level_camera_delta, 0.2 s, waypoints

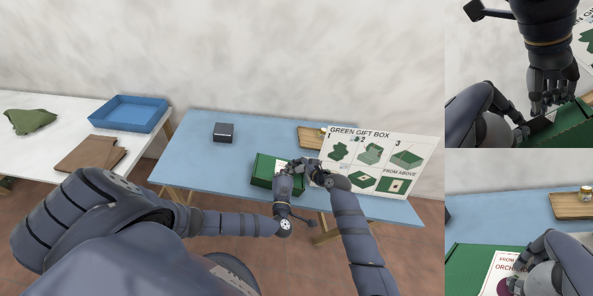R 306 582 396, -58 76 31, 46 -1 89, 2, tips 17 35 124, 16 62 125, 6 44 74, -10 40 66, -22 39 60. L 273 573 350, 24 54 81, -9 84 -53, 0, tips 16 -39 124, 17 -50 125, 7 -45 63, -10 -43 56, -22 -42 51. Base. Head 35 48. Camera 675, 0 74 67, 100 0 0

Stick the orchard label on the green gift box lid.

R500509495497500500502t499498500i498497499m500500500r500500501l500500500 L500499500t502491497i501510496m500500500r500500500l500500500 B500500500
